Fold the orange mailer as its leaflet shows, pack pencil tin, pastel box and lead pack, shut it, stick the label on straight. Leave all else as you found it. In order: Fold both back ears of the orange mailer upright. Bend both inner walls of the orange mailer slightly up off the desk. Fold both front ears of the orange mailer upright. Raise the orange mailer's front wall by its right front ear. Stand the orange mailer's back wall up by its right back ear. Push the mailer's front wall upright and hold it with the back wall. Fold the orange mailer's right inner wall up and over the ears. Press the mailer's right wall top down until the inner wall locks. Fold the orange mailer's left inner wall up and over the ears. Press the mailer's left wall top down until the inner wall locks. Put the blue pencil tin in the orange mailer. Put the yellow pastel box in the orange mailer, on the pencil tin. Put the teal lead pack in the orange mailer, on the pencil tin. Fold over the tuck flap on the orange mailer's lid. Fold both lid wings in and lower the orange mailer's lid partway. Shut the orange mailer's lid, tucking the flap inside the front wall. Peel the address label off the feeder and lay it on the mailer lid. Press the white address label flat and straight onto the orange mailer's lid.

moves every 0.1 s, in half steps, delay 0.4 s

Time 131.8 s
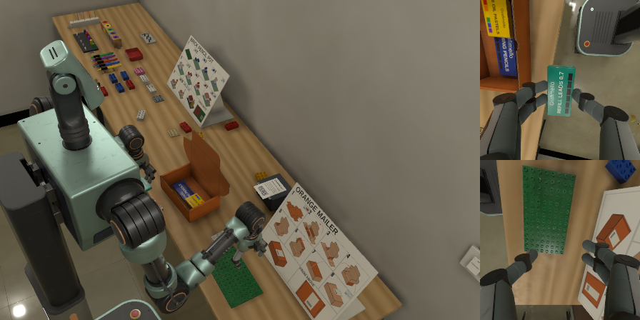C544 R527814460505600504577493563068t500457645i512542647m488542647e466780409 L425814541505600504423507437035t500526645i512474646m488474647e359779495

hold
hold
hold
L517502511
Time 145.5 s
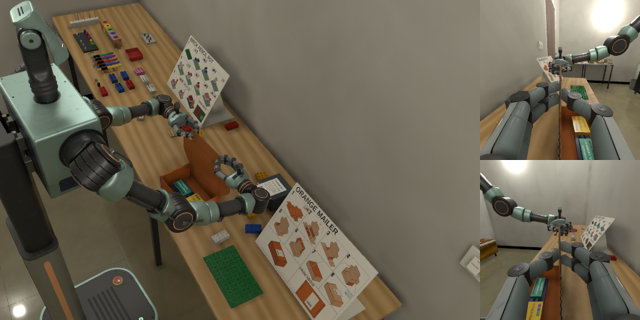C544 R499788547439499580579491560000t500493645i512507646m488506646e468764464 L471788584560499420421509440000t500507644i512493646m488494646e380766579

hold
L498508500
hold
R497508494502500496500 L496508498504500498500
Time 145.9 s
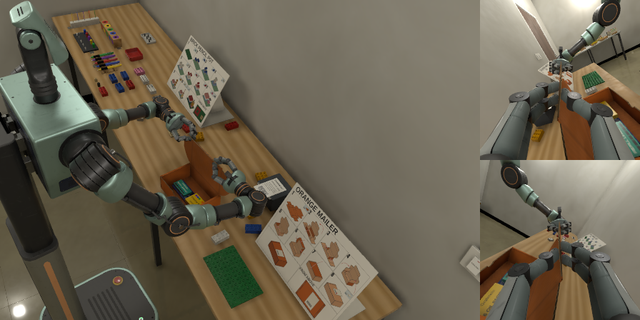C544 R496790545439499579566445550000t500493645i512507646m488507646e466766462 L468789582561499421434555449000t500507644i512493646m488493646e377768577

R493514493516500475500 L490514495518500476500
R487520489534500453500 L485520491536500455500
R485528487545500438500 L483528489547500440500
R487532487552500427500m500475486 L483532489554500431500
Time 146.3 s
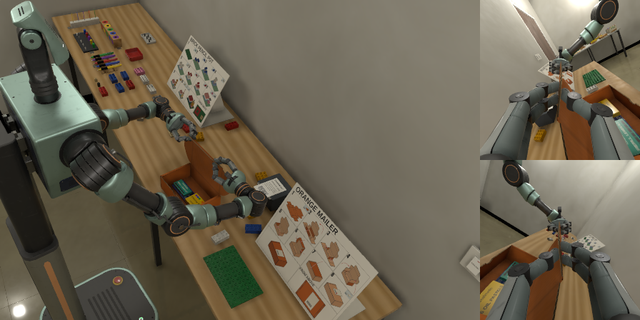C544 R496790546439499579566444550000t500493645i512507646m488507646e466766462 L468790582561499421435557450000t500507644i512493646m488493646e376769577

R489534489554500425500 L487534493556500429500
R493534493552500427500 L490534495556502429500
R496530494549500434500 L494530497551500435500t500474483i500522488m500526486
R498526496543500442500 L496528500545500444500
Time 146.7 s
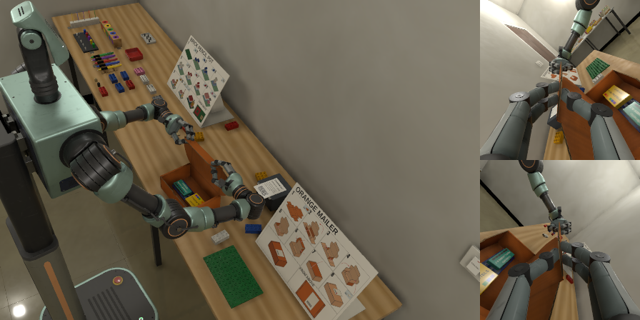C544 R494793544439499579544417533000t500494644i512507646m488508646e464768461 L466792580561499421457584466000t500507644i512494645m488492646e375770575

R500522498530500457500 L498522500535500459500
R502514498518500472500 L498516500522500474500
R500508498509500485500t500527482m500473485 L498510500511500487500
R500504496500500498500 L498506500502500502500
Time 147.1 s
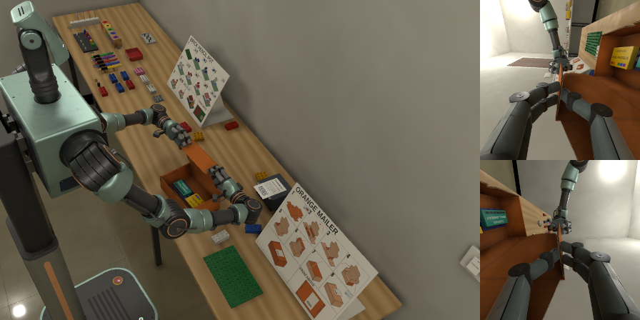C544 R492798543439499579494400495000t500494644i512507646m488508646e464768461 L464798579561499421506600504000t500507644i512494645m488492646e375770575

R497494494482500522500 L496496498484500525500
R493484493464500545500 L492484497466500547500
R491476491453500560500 L490476495455500562500
R491470491448500569500 L490472495450502570500
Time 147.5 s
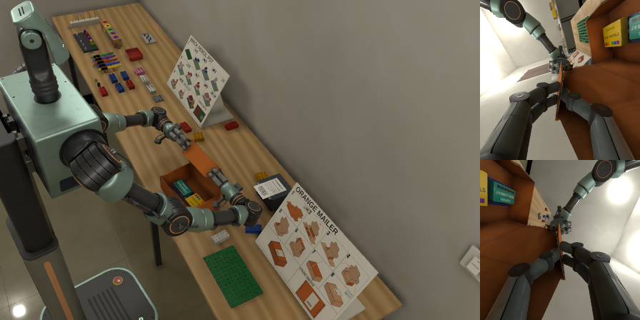C544 R492801543439499579472407478000t500494644i512506646m488509646e465766463 L464801579561499421529593521000t500507644i512494645m488492646e376769576

R495470492449500567500 L492470497449502567500
R497474494455500560500 L494474499455500560500
R498484496473500536500 L496484498475500536500
L496492500491500513500
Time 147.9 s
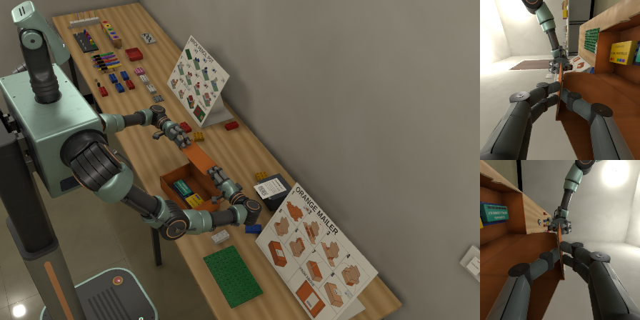C544 R491798542439500579499400499000t500494644i512506646m488508646e462769460 L464798579561500421501600500000t500507644i512494645m488492646e373771574

hold
hold
Rt500515493i500488495m500486494 Lt500486493i500512495m500513494
Rt500499500i500499500m500499500 Lt500501500i500501500m500501500
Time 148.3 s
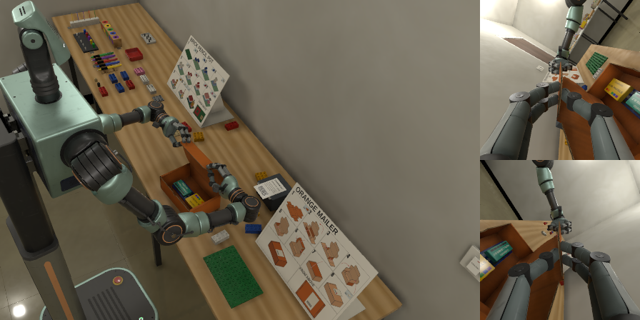C544 R491793541439500579538412529000t500493645i512507646m488508646e460771457 L463793578561500420463588472000t500507644i512494645m488493646e370772573

Rt500499500i500501500m500501500 Lt500501500i500499500m500499500
Rt500498500i500503500m500503500 Lt500502500i500497500m500497500
Rt500497499i500504499m500503499 Lt500502499i500496499m500496499
Rt500492499i500508499m500508499 Lt500508500i500491500m500491500
Rt500485500i500514500m500514500 Lt500514500i500486500m500486500
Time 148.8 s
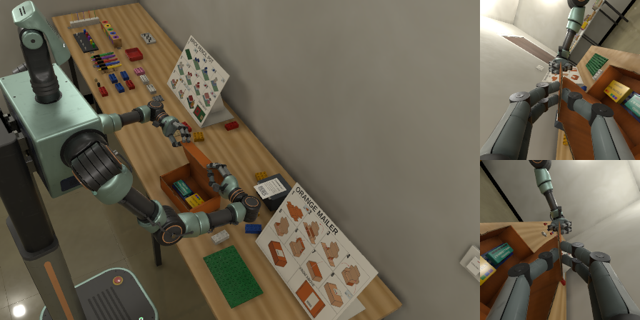C544 R491793541439500579539413529000t500491645i512507647m488508647e460771457 L463792578561500420462588471000t500509645i512493646m488492646e370772573

Lt500512501i500488501
Rm500508501 Li500492501
Rm500503500
hold
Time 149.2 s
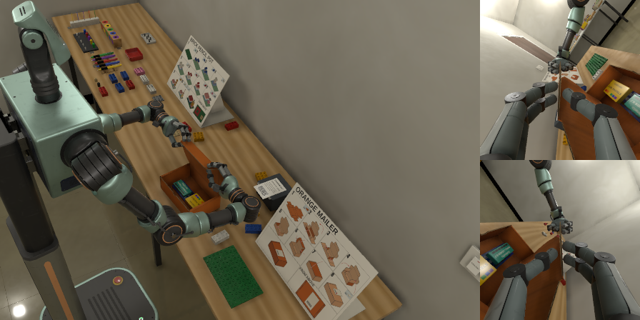C544 R491793541439500579539413530011t500486645i512513646m488514646e460771457 L463792578561500420462588471011t500515645i512487646m488486646e370772573

Lt500501500i500499500
R503498492 L494498504
R512496479 L485498517
R523494468494504503500 L475496532499496506500
R534494457482510506500 L468492545498490518500
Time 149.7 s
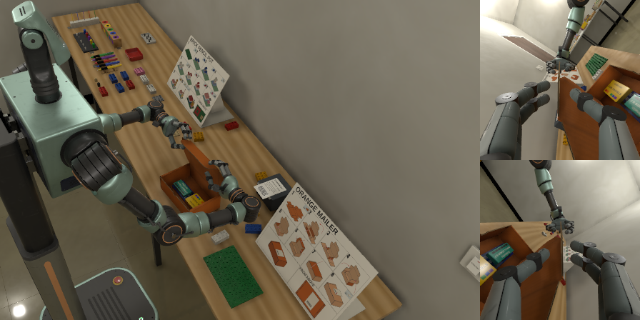C544 R491793541439500579538413529031t500475645i512524646m488524647e460771457 L463792578561500420462588471030t500524645i512477647m488477646e370772573

R536492457471518511500 L470492545497484530500
R531490467461524517500 L477490540496476543500
R524490478456528520500 L485490531496472549500
R523490484452528520500 L492490527494472551500
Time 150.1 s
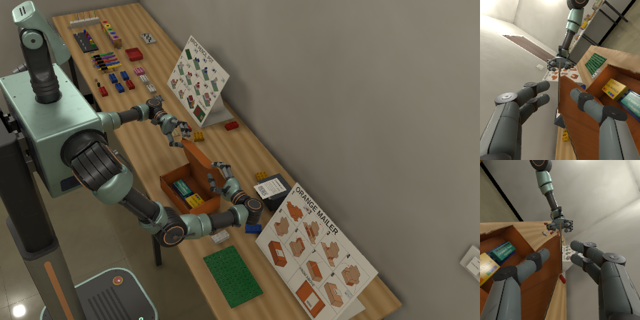C544 R494792537440501580540413531032t500475645i512524646m488524647e461770454 L460792582562501421460587470032t500525645i512476647m488476646e368772575

R523492490451528518500 L496492524494472553500
R523494492451528518500 L498494522494472553500
R519496492449526518500 L498494520496474552500
R516498495447524519500 L500498518499478556500
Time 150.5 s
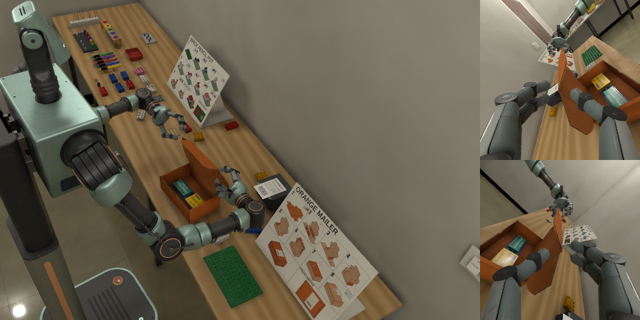C544 R502791530453518586554429545032t500475645i512524646m488524647e460771442 L455791592571519432442571460032t500525645i512476647m488476646e356773577

R512506499445516515500 L503506514501484558500
R508516503443508513500 L504516506503490558500
R504520506447504511500 L506520501505496554500
R501520506456500508500 L506520499506502544500
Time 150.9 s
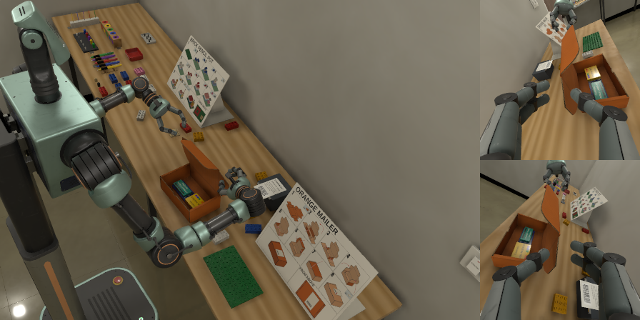C544 R507791529466545582572457554032t500475645i512524646m488524647e460771437 L455791597571545445429543444032t500525645i512476647m488476646e352772579

R496512504472498504500 L504512496504502528500
R494504501486498501500 L500504496503502514500
hold
hold
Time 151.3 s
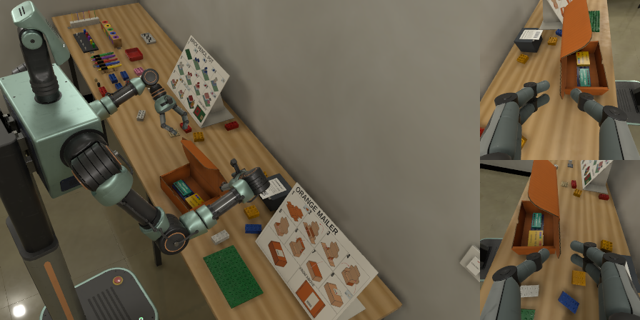C544 R509795529467572561580487559032t500475645i512524646m488524647e464769450 L455795599550572452422513438032t500525645i512476647m488476646e366771579

L498498498
R500498500
hold
hold
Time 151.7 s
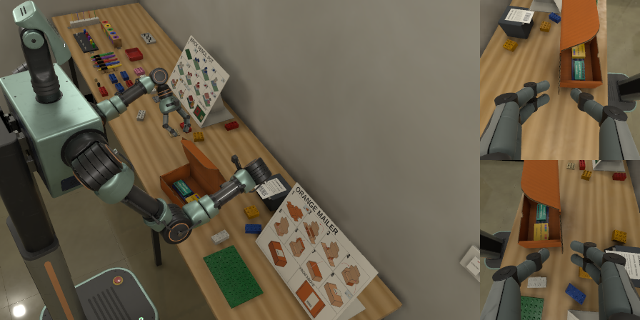C544 R509797529465579550579497561032t500475645i512524646m488524647e465768456 L456797599539579453420503440032t500525645i512476647m488476646e372769578

hold
R494504503t500504500i500495500m500495500 L501504494t500495500i500505500m500504500
R493512507 L505512490
R489520511t500504500m500495500 L509520487i500505500m500504500
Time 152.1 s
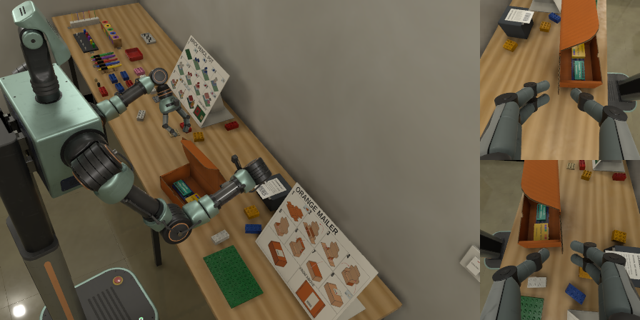C544 R509797529465579550579497561032t500475645i512524646m488524647e465768456 L456797599539579453420503440032t500525645i512476647m488476646e372769578

R487524515t500504500i500495500m500495500 L513524485t500495500i500505500m500504500
R487524517t500504500i500496500m500495500 L515524483498500500500i500505500m500504500
R489524515498502502500t500504500i500496500m500495500 L513524483t500496500i500505500m500504500
R489520513t500504500i500495500m500495500 L511520487t500495500i500505500m500504500
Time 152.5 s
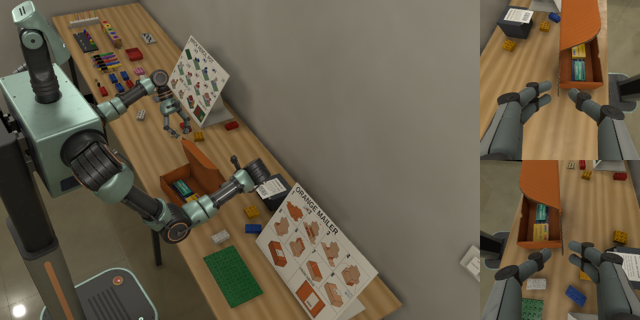C544 R508799530465579550579497561025t500478645i512520646m488520647e464768457 L457799598539579453420503440024t500521645i512480647m488479646e373770577

R493512509t500504500m500495500 L507514489i500505500m500504500
R494506504t500504500i500495500m500495500 L503506494500500502500t500496500i500505500m500504500
Rt500504500i500495500m500495500 Lt500495500i500505500m500504500
Rt500504500i500495500m500495500 Li500505500m500504500
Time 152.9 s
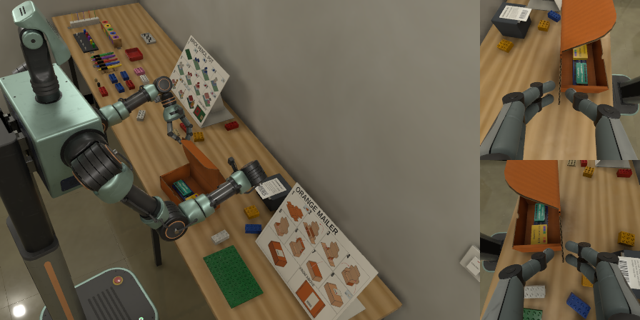C544 R506805534464579550580498560015t500483645i512516646m488515647e462769460 L460804595539578452420503440015t500516645i512485647m488484646e375770574

Rt500504500i500495500m500495500 Lt500495500i500506500m500504500
Rt500504500i500495500m500495500 Lt500501500i500501499m500504500
Rt500502501i500499500m500499500 Lt500501500m500504500
Rt500511495i500492496m500491496 Li500500499m500504500
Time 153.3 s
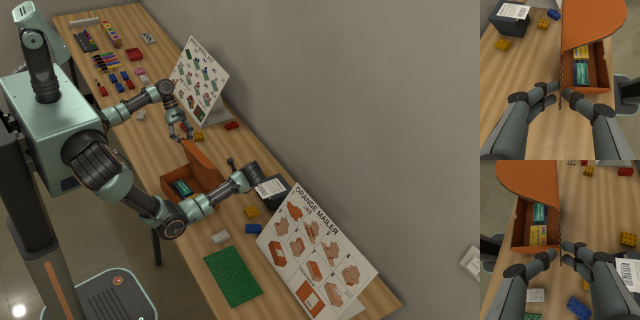C544 R505806535464579550580498560005t500488645i512510647m488510647e461769461 L461806594538579452420502440004t500511645i512491647m488488646e377770573

R496498498t500522487i500483491m500482490 L496498498t500493497i500505498m500503498
R492498495500510500500t500529480i500476486m500475485 L492498495500490498500t500481491i500514494m500511494
R485498491502522500500 L487498489500478498500t500472483i500522489m500519489
R477498486502536498500i500476487m500475486 L480498480502464498500t500471481i500524487m500522488
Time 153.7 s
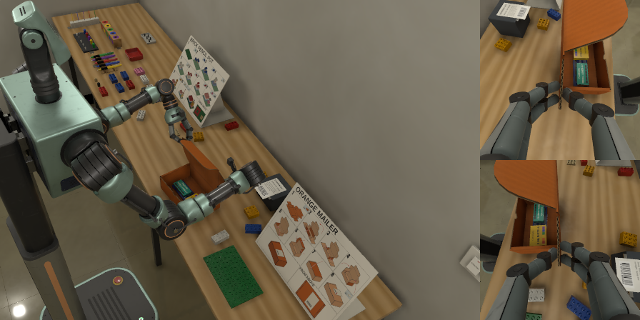C544 R505806535464579550580498560000t500490646i512508647m488507647e461769461 L461806594538579452420502440002t500511646i512492647m488492647e377770573

R469498487502548498500i500477487 L478498474502452498500
R465500491504558500500 L479498470500442496500t500473482m500523487
R464500497506562499500 L487500467497438494500
R464500503506564501500 L493500464497438494500i500524487
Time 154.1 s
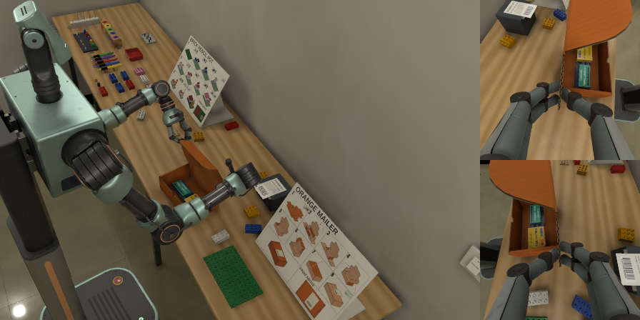C544 R504806534470579554586498551000t500493644i512506646m488506646e458772458 L460806593544579457428502431000t500507644i512494646m488493646e373773570

R468500507506558501500 L499500466498444496500
R481500508504534502500 L502500478498464496500
R493500507502512502500 Lt500474483i500526485m500522488
Rt500527483i500474486 L506500496
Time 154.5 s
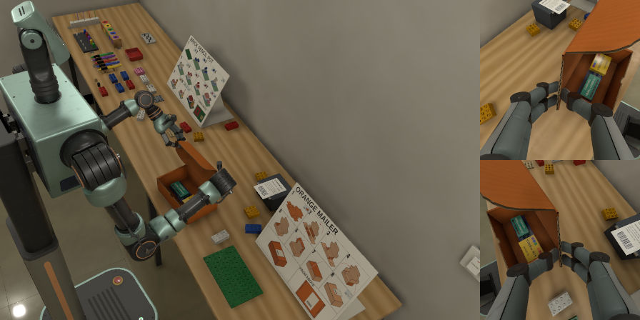C544 R498806531498578563599495509000t500493644i512506646m488506646e441779448 L456806588560578480463504407000t500507644i512494646m488493646e359779556

hold
hold
R490504503512506501500t500525485i500477488m500478488 L501502490495494488500t500476485i500524487m500520490
R486506503524516500500t500521488i500480490m500481490 L499504486492484477500t500480489i500521489m500517492
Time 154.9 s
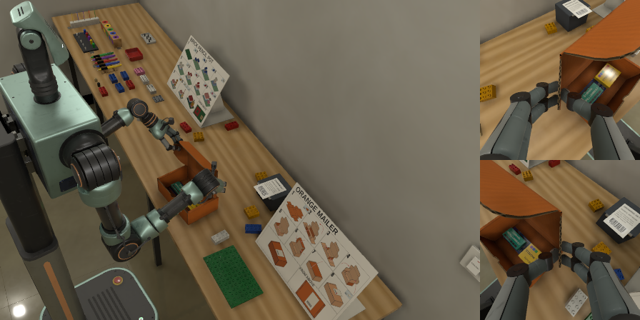C544 R495806532511576563599496487000t500493644i512507646m488506646e427781448 L455806585564576493485504401000t500507644i512493646m488494645e357781542

R480506502532520503500t500519490i500482491m500483492 L496504480487478471500t500482491i500519491m500514494
R478506504539522507500t500517491i500482492m500485493 L498506476481476467500t500484492i500518491m500513494
R479506508537522509500t500516491i500483492m500487494 L502506476481478467500t500485492i500517491m500512495
R477506512535522511500t500516492i500484493m500488495 L504506476479478468500t500485492i500516492m500511496
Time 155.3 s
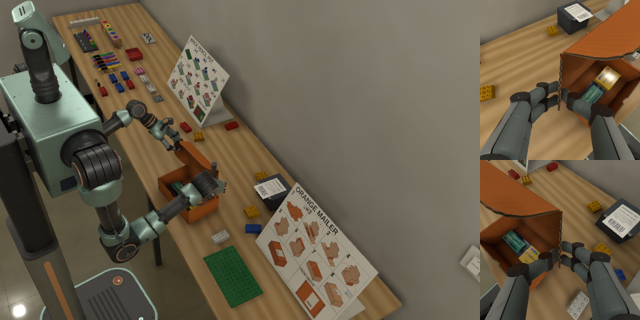C544 R495806532514573567598497483000t500493644i512507646m488505646e426781447 L455806584568573495489503401000t500507644i512493646m488493645e355781541

R475504516535520511500t500516492i500485493m500489496 L508506473479480470500i500515493m500509497
R476506520535520511500t500516492i500486494 L512506473479482470500t500485493
R477506518531516507500m500489496 L510506473484484471500i500515493m500508498
R477508514526510502500 L508508473490488477500m500509497
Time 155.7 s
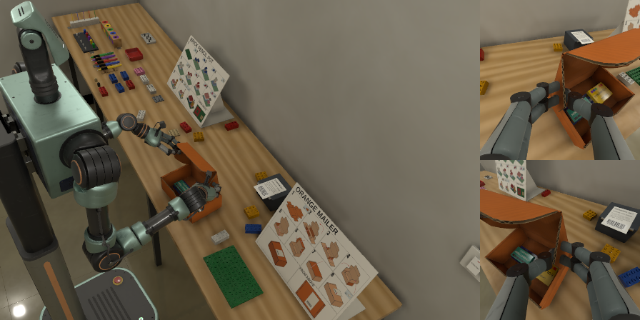C544 R491807533523555580594509467000t500491645i512507647m488505645e415781439 L455807580583555500506492401000t500509645i512493647m488494645e345781533

R479510508522504494500 L502510476498496480500
R480512502515498489500t500516492 L496514478506502481500t500486493
R476518498517494485500i500482492 L490520479512506479500
R472524496518492480500 L488526477514506477500
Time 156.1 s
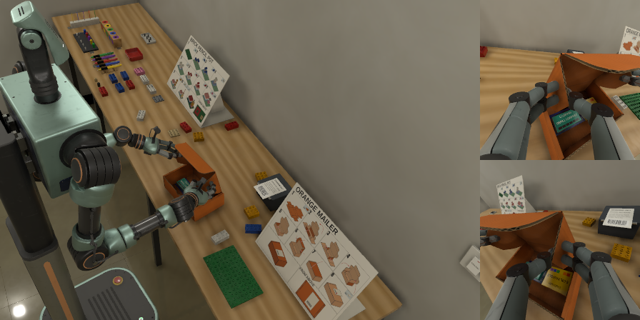C544 R487808535534538586587522456003t500490646i512510648m488509647e405779438 L456808576592538508518478404002t500510646i512490647m488491645e341778523

R473528492518492478500t500514493i500482492 L484530477514506477500
R475532492516492479500 L484534477514508479500
R477532494516492481500i500480491 L486536479514508479500
R478534496516492481500i500482492 L488536481512508479500
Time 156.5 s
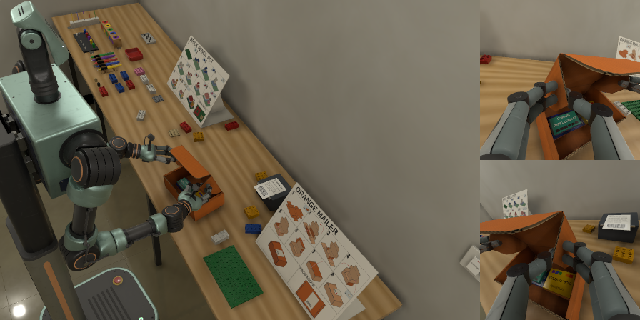C544 R484811534539524589588519456003t500491646i512512648m488510647e399777437 L454811573596524513517482403003t500509646i512489648m488490646e338777519

R482532498516494481500 L491534483512506481500
R484530497515494483500 L493534485511506483500
R486530499511492485500 L495534486509508485500
R490528501509492485500 L495530490509508489500
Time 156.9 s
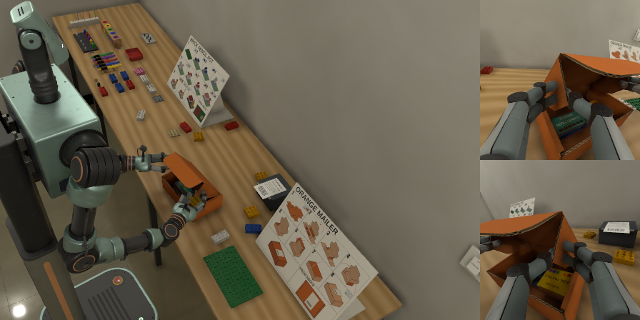C544 R480818531540508591590511459003t500491646i512512648m488510648e399777435 L450817570599507514514490402003t500509646i512489648m488489646e335777520

R492522503507494487500 L499526492507506491500
R494516504505494492500i500481492 L499522492505504494500t500487494i500519491m500514495
R495508506i500482492m500483493 L501514494504504498500
R495502506500494498500 Li500520491
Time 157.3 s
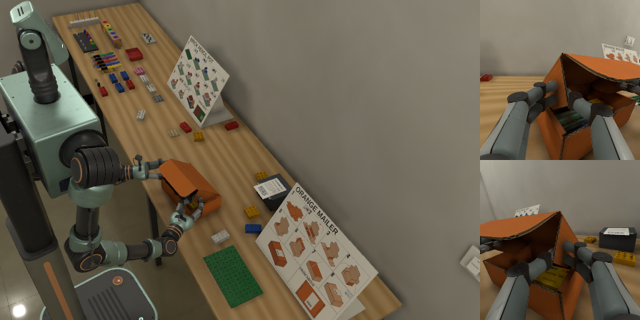C544 R477824529540494591592505460003t500490646i512511648m488511648e403779437 L448823569599493513512496401003t500509646i512489648m488489647e338778524

hold
hold
R498502504t500511494i500486494m500487495 L502506496
R500502502t500504498i500494498m500495498 L500506498
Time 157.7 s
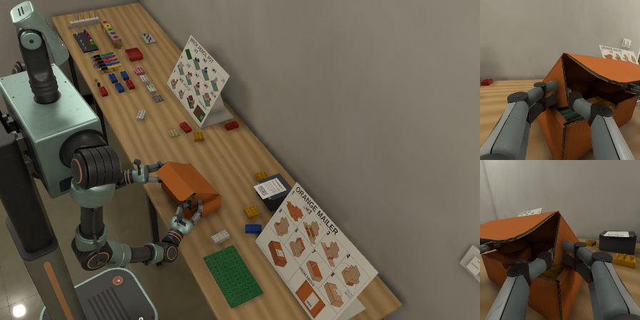C544 R477826528539488591592502461003t500490646i512511647m488511648e407780439 L447826568598488513513499401003t500509646i512489647m488489647e341779528

R502502500t500499500i500501500m500501500 L498504500
R502504498t500498500i500503500m500503500
R502504498t500498500i500504500m500504500 L500504498
R502504498t500497499i500505500m500505500
R501504492t500490500i500511500m500512500
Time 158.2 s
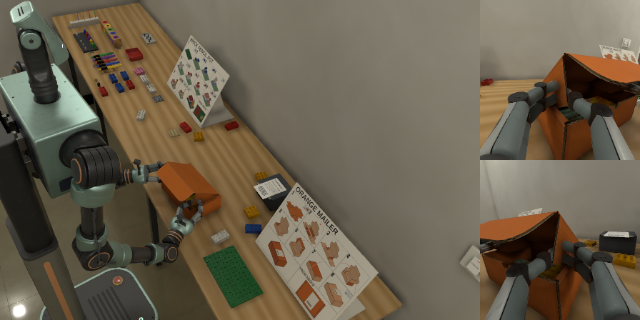C544 R477827528539488591592501461004t500489646i512511647m488510648e408780439 L447826569599488512512499401002t500509646i512490647m488489647e341779528

R498504482498498500500t500482500i500517500m500522499
R496500456494492501500t500477500i500522499m500530498
R500492434490482501500t500474500i500525500m500534497 L502502496
R523474436484468501500t500473499i500526499m500526499
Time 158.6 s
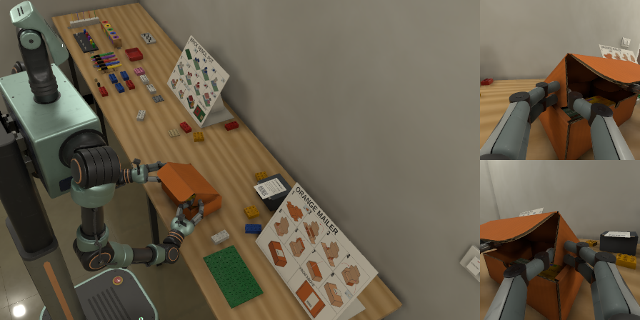C544 R477827527537488592593501463011t500486646i512515647m488513647e409780439 L446826569599488512512499401002t500509646i512492647m488490647e341779529

R544460454476456502500t500473499i500527499m500522500
R556454471472450500500t500478499i500521499m500515501 Li500515492
R557452485472448500500t500486500 L500502500500502500500
R557454509476448496500
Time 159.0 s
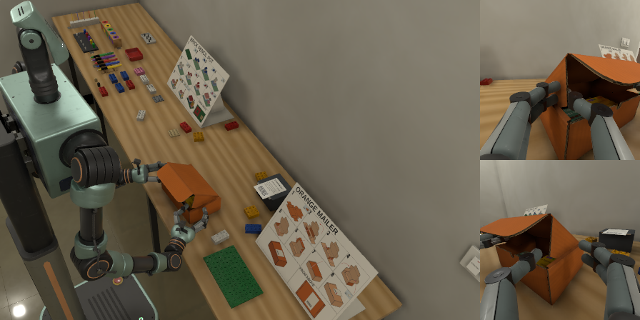C544 R477826517528494596596500472067t500459646i512540647m488546646e410779430 L447826569599489511511499401001t500509646i512493646m488491647e341780528

R555458535477450490500t500498500
R551462556481456486500t500501500
R546464570483458483500
R542468575484460481500
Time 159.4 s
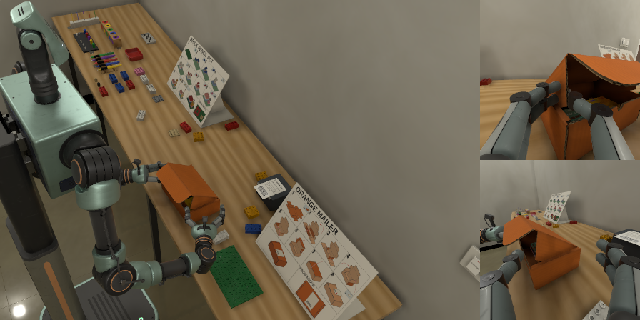C544 R488817512491514599600498509114t500433646i512564647m488565646e429775417 L447826568599488511511499401000t500509646i512493646m488491647e341780529

R539468579486462481500
R513476581489470485500
R485486582491478489500
R462498569496488494500
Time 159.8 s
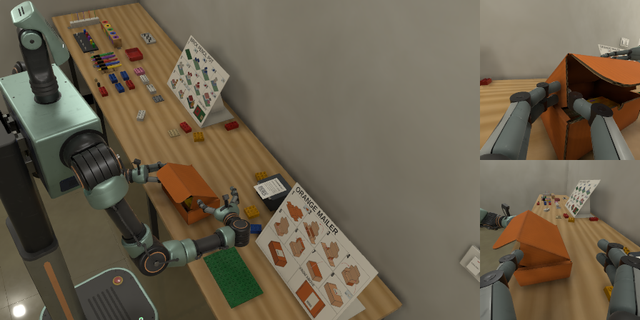C544 R499809524462530588590491542115t500434646i512565646m488565646e451774433 L447826569599488511511499401000t500510646i512494646m488491647e341780529

R451506556
R459510532
R475510512
R488506503
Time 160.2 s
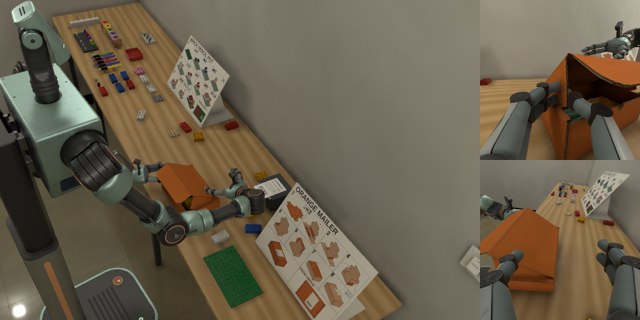C544 R500806542448540576578486561114t500434646i512565646m488565646e462769456 L447826569599488511511499401000t500510646i512494646m488491647e341780529

R494502501
hold
Lt500486493i500514493
Lt500489495i500510495m500508496
